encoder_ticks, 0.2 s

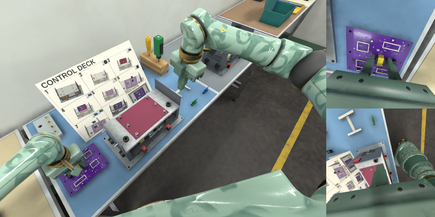R joints 74 39 -71 98 -139 113 81, 483 -179 245, 2 10 -99, -89 -45 -6, 0. L joints 21 47 -46 109 76 -103 -71, 349 266 34, 1 -1 -100, -53 85 -1, 35. Torso joints 417. Base. Camera 113 -18 645, 58 -14 -80, -24 -97 0
2895,2496,1236,3158,472,3331,2968,0,2282,2578,1527,3285,2915,875,1237,35,417,0,0,2048

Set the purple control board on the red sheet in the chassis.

2895,2496,1236,3158,472,3331,2968,0,2283,2578,1527,3285,2916,874,1237,0,417,0,0,2048
